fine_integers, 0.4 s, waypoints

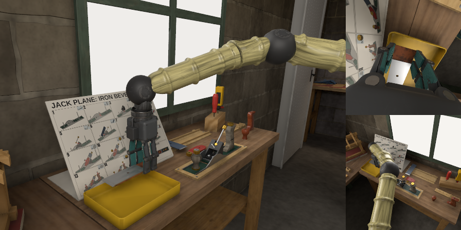R 984 -39 76, -2 -1 -100, -87 50 1, 49. Base. Camera 773 658 426, 17 -95 -26, -98 -18 3
98361,-3919,7619,15604,-27002,35,4934,0,0,0

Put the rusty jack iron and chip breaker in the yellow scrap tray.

98391,-3779,7237,15669,-27119,-114,3980,-4,-1,-3
